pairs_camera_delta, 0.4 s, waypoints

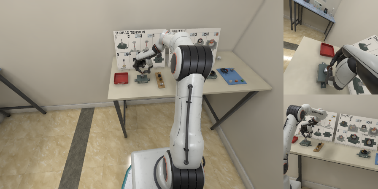R 3 -166 875, -5 70 71, -95 -26 19, 7, tips 24 45 155, 25 84 157, 9 62 96, -14 58 86, -30 57 77. Camera 642, 0 -64 -77

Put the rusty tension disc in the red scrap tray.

position x=-10 y=-26 z=-31 rotation rx=+0.5 ry=+0.4 rz=+0.0 grip=-7 thumb thumb_x=+0 thumb_y=+4 thumb_z=-1 index index_x=+1 index_y=-4 index_z=-2 middle middle_x=+0 middle_y=+1 middle_z=-4 ring ring_x=+0 ring_y=+2 ring_z=-4 little little_x=+0 little_y=+1 little_z=-3
